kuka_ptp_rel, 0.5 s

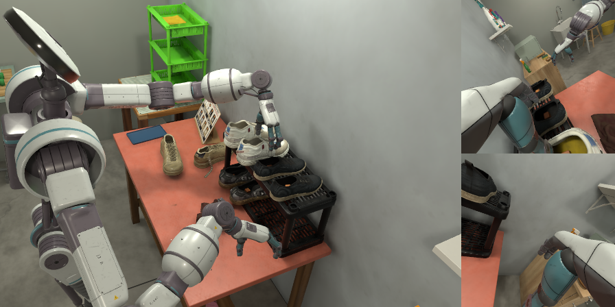R joints 9 58 -11 124 15 -79 65, 567 -444 248, 15 -8 -99, 85 -50 17, 108, tips 22 -7 153, 30 122 154, 6 122 154. L joints 81 11 -51 57 85 -86 -52, 818 -51 423, -1 0 -100, -1 100 0, 98, tips 22 1 153, 30 -117 155, 6 -117 155. Torso joints 561. Base. Camera -20 -1189 1399, 40 69 -61, 88 -46 7

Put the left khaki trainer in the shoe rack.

R: PTP_REL {A1 -0.02, A2 -0.08, A3 -0.15, A4 -0.05, A5 -0.10, A6 -0.05, A7 -0.01}
R: GRIP(108.4)
L: PTP_REL {A1 -6.16, A2 13.78, A3 3.69, A4 18.28, A5 2.67, A6 -1.49, A7 15.59}
L: GRIP(97.8)
